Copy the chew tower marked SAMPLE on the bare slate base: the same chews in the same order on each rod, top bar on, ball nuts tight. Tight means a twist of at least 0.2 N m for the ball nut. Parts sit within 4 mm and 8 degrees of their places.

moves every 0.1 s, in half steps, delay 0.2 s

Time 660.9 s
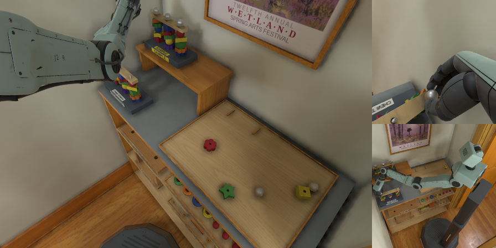C550 R416627453498600500405498533019t519538648i531576650m508576649r487548577e442575364

R498500500500560500500t503517495r500500497
R498500500500568500500r500501497
R498500500500572500500
R498500500502570500500t503517495r500501497
R498500500502568498500
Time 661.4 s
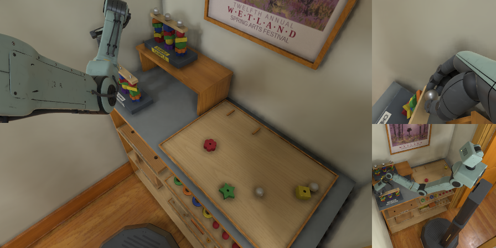C550 R415627453498600501440498580018t519538648i531575649m508575649r487549572e438591349

R498500500500568498500t503515496i498492498m500494498r500501497
R498500502500568498500
R498500502500566498500r500502499
R498500500500568498500t503514496i499493498m500495498r500502499
R498500502498566498500
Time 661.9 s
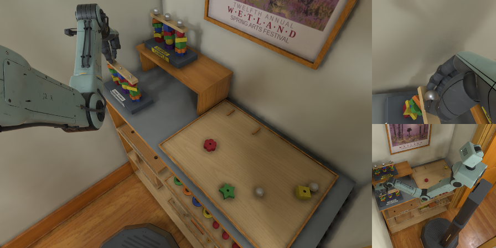C550 R415627453499600503501497600018t519538648i531575650m508575649r487550568e430598340

R498500502498562498500t503512497
R500500502500546498500
R500500500500522498500i498494498m499496499
hold
Rt502511497
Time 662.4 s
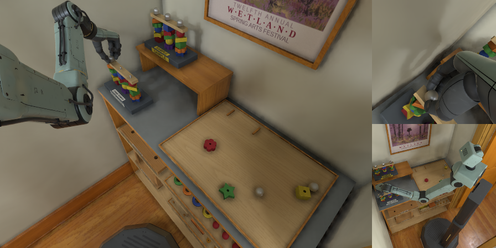C550 R415627453501600503551497586019t519538648i531575650m508575649r487552567e422595342

hold
Rt501506498i500497499m500498499
R502498500500496500500t500501500i501500500m501500500
R502498500500482500500t500499500i500501500m500501500
R500498500500464500500m500501500
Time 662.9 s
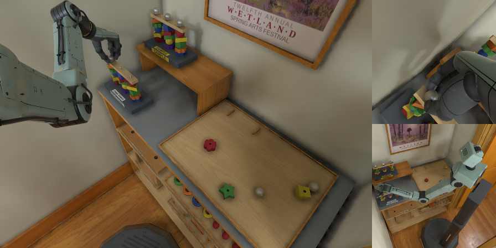C550 R415627453501600503550497586020t519537648i531576650m508576649r487552567e422595343

R500500500500450500500t500499500i499501500m500501500
R502500500500440500500i500501500m500502500
R502500500500434500500t500498500i500502500m500503500
R502500500500432502500
R502500500500432502500m499500500
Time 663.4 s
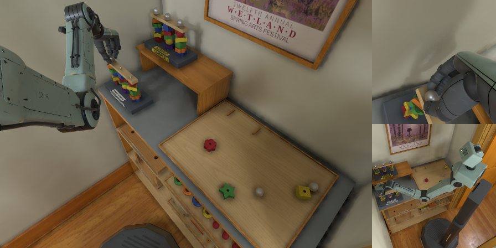C550 R415626453501600503504497600024t519535649i531578650m508578649r487552567e429598340

R502500500500432502500t500499500m500499500r500498504
R502500500500432502500m501500500r500497508
R502500500500432502500t500499500r500497509
R502500500500432502500r500499507
R502500500498432502500r500499505
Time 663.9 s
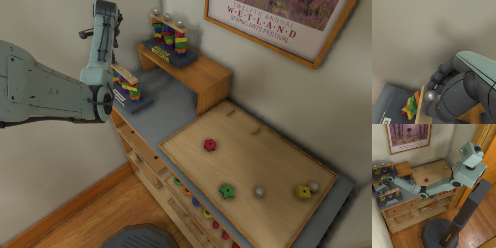C550 R415626453499600503442497582027t519533649i531579650m508579649r487549574e437593347

R502500500498436502500r500500503
R500498502500444502500
R500498500500448502500
R500498500498450500500i500501500
R500500500498456500500
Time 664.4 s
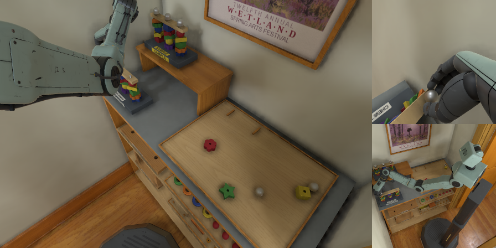C550 R415627453497600502407497536027t519533649i531579650m508579649r487549579e441579361

R500500500500464500500
R500498500500468500500
R500498500500472500500
R500498500500484500500
hold
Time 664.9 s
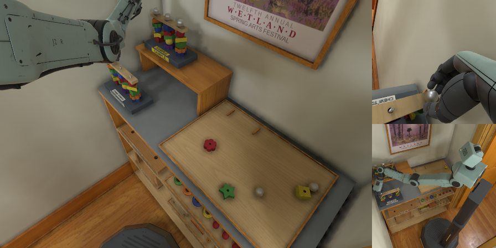C550 R415627453497600500400497502028t519533649i531580650m508579649r487549579e442562372

hold
R500500500500500500500
hold
hold
R500500500500502500500t500502500i500498500m500499500
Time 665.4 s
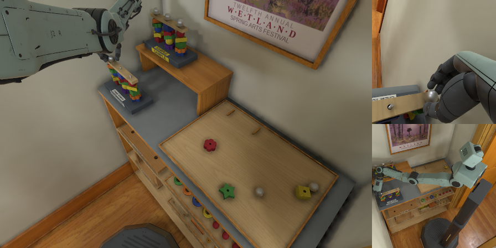C550 R415627453497600500400497499028t519533649i531580650m508579649r487549579e442560373

R500500500500508500500t500505500i500495500m500496500
R500500498500520500500
R500500498500530500500t500501500i500499500m500501500
R500502498500536500500t501506498i500499499m500499499r500500499
R500502498500544500500t502513496i499495498m499496498r500500496
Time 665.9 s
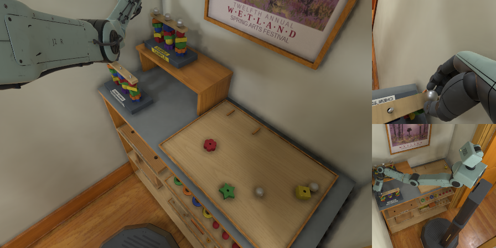C550 R415627453497600500401497510022t519536649i531576650m508576650r487549579e442565370

R500500498500552500500t502518494i499492497m499492497
R498498500500554500500t503516495r500500496
R498498500500554500500i499491498m500493498r500500497
R498498500500560500500r500500497
R498498500502568500500r500501497
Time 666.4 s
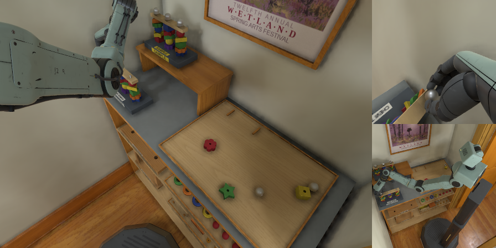C550 R416627453498600501415498553018t519538648i531576649m508576649r487549575e441583357

R498500500502572500500t502516495r500501497
R498500500500570498500
R498500500500568498500r500501497
R498500502500568498500
R498500502500568498500
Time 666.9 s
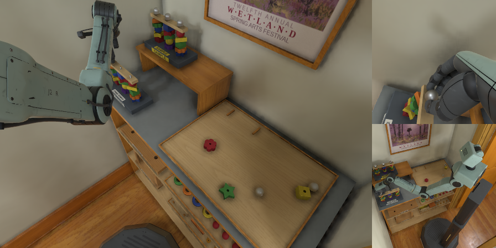C550 R415627453499600502465498594018t518538648i531575650m508576649r487550570e435595344

R500500502500568498500t504515496i498493498r500501498
R500500502500568498500
R500500502500564498500
R500500500498560498500t504514496m500494498
R500500500498542498500
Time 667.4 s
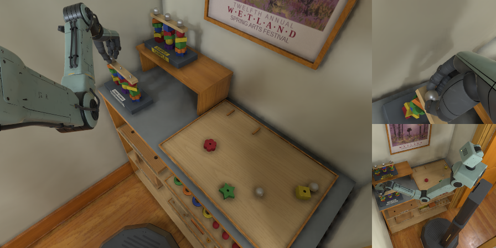C550 R415627453500600503534497594018t518538648i531575650m508576649r487551567e425597341

R500500500500518498500i499493498
Rt505513497i499494498m500494498
hold
Rt504511497m500495498
R502498500498498500500t502505499i499498499m500498499
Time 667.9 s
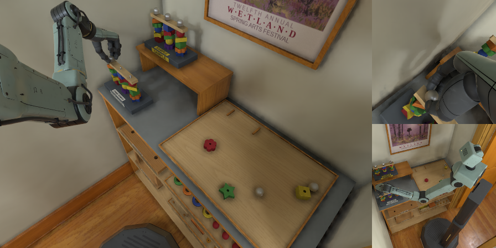C550 R415627453501600503551497586018t518538648i531575650m508576649r487551567e422595343

R502498500498494500500t500500499i500500501m499500500
R502498500500480500500t500499500i500501500m500501500
R502498500500464500500
R502500500500448500500t499500500i500501500m500501500
R500500498500438502500t500499500i500502500m500502500
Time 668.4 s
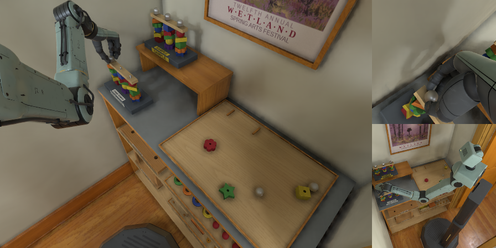C550 R415626453501600502537498593022t518536648i531576650m508577649r487551567e424596342

R502502498500432502500m500502500
R502500500502432502500
R502500500502432502500t500499500i500501500r500499503
R502500500500432502500t501498500r500497507
R502500502500432502500r500498509
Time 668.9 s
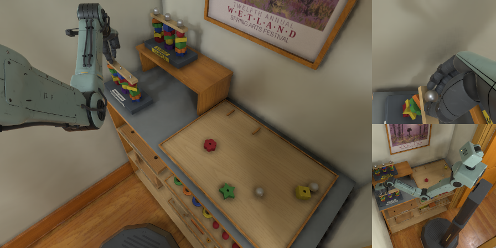C550 R415627453500600503482497598025t518535648i531578650m508579649r487551567e431597341

R500500502500430502500r500498507
R500498500500428502500i500501500r500500505
R502498500500430502500r500500503
R502498500500438502500r500500502
R500498500498444502500
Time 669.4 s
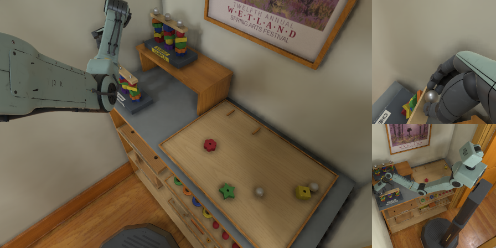C550 R415627453498600502421497561027t519533648i531580650m508579650r487548578e440587353

R500500500498448500500m500501500r500500501
R500500502500452500500
R500498500500458500500
R500498500500466500500
R500498500500470500500
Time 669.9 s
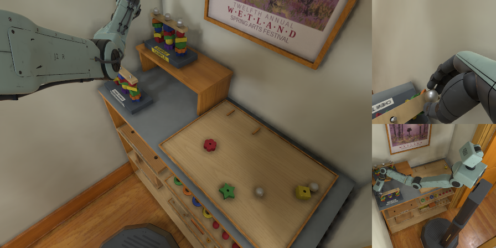C550 R415627453498600501402497521028t519533648i531580650m508580650r487548580e442574364

R500498500500474500500
R500498500498486500500
hold
hold
R500500500502504500500i500499500
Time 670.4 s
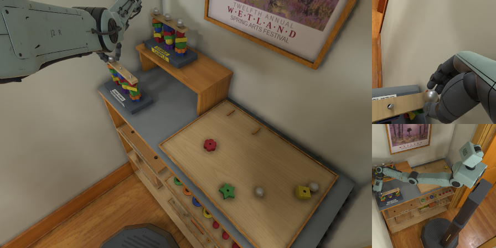C550 R415627453497600500400497499028t519533648i531580650m508580650r487548580e442559374

R500500500502508500500t501503500i500495500m500496500
R500502500500520500500t501504500
R500500500500532500500i500496500m500495500
R500502498500538500500t500499500i499499500m499500500
R500500498500546500500t501506499i499496499m500497499r500500498
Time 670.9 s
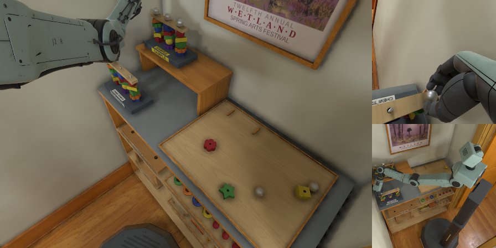C550 R415627453498600501401498514022t519535648i531576650m508576650r487548580e442569368

R500500498500552502500t501514496i498493497m500494497r500500496
R500500498500552500500t502518495i499491497m500492497
R498500500500554500500r500500496
R498500500502562500500i499491498m499491497r500500497
R500500500502570500500t506516496r500500497
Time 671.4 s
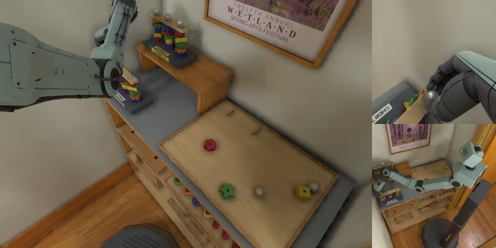C550 R415627453498600501416498554018t517538648i531574649m508576649r487548576e441583357

R500500500500572500500r500501497
R500500500500570500500t507514496i498493498r500501497
R500500502500568498500t508512497i498494498m500493497r500501497
R498502500500568498500t508510498i498495498m500495498r500501497
R498502500500570500500t509509498
